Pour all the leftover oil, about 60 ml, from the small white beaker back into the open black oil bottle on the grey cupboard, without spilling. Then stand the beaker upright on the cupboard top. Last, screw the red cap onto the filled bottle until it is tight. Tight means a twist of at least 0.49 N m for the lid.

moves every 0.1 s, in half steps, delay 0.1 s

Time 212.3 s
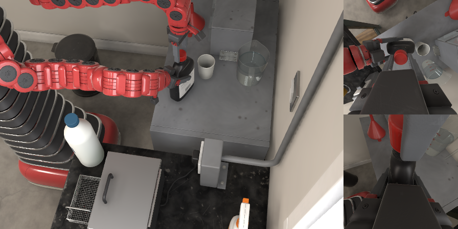C561 R492810459544567560580500440056e415771433 L492782458500600500551500586039e443711469

L494500503500484500500
L496502498
hold
L497500500
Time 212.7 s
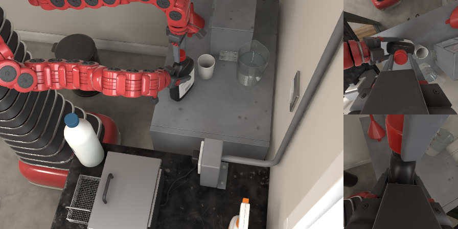C561 R492810459544567560580500440056e415771432 L491782458500600500542500591039e443712469

hold
hold
hold
L497506503
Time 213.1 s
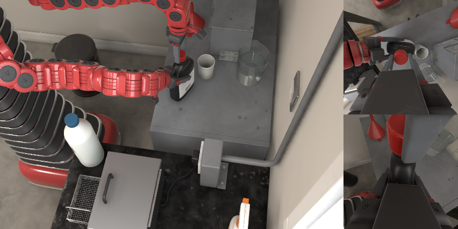C561 R492810459544567560580500440056e415771432 L491783458500600500542500591039e443712469

L497512503
L497516503500498500500
L497514500500502500500
L496508501500524500500
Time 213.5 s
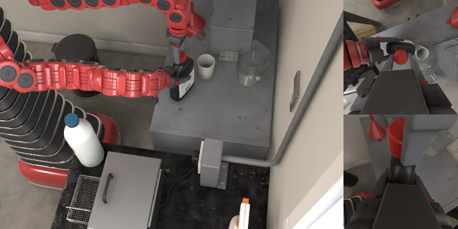C561 R492810459544567560580500440056e415771432 L491785458500600500542500591039e442713469

L496506501500552500500
L496506501500584500500
L497506500500608500500e510488505
L497506500500622500500
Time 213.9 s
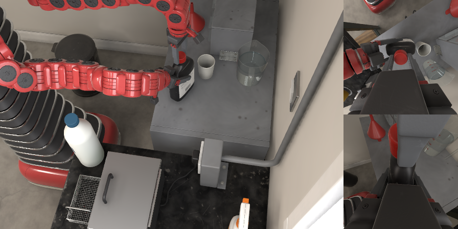C561 R492810459544567560580500440056e415771432 L491785458500600500562500579039e442713469

L496506501500628500500
L496506501500620500500e506494503
L496504501500612500500e507510502
L496504501501606501500
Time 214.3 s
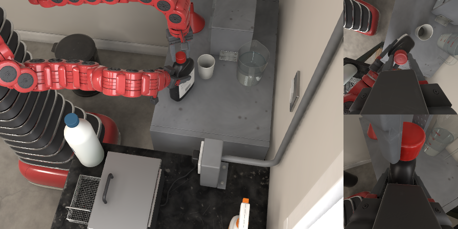C561 R492810459545567559580500440056e415771433 L491785458500600500598500520039e443709469

L496504501501610501500
L496504501500612500500e504500502
L496504501500610500500e504504502
L496504501500606500500
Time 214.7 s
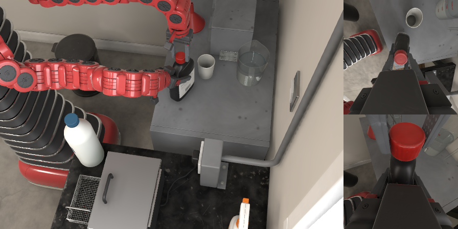C561 R492810459544567559580500440056e415771432 L491785458500600500587500451039e443710469

L496504501500602500500
L496504501500602500500e507504502
L496504501500602500500e506512500
L496504501501602501500
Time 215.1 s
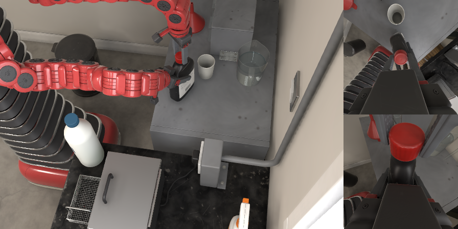C561 R492810459545567559580500440056e414771433 L491785458500600500552500414039e443708470

L496502501500602500500e504502502
L496502501500606500500e503508500
L496502501500616500500
L496502501500618500500e508500503
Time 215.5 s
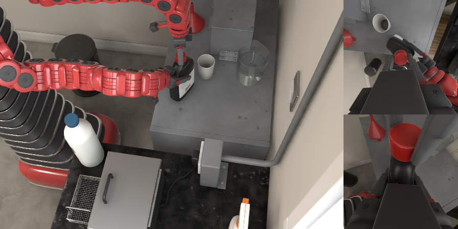C561 R492810459544567559580500440056e414771433 L491785458500600500495500400039e443709469

L496502501500616500500e506512500
L496502501500610500500
L496502501500604500500
L496502501500602500500e507506502
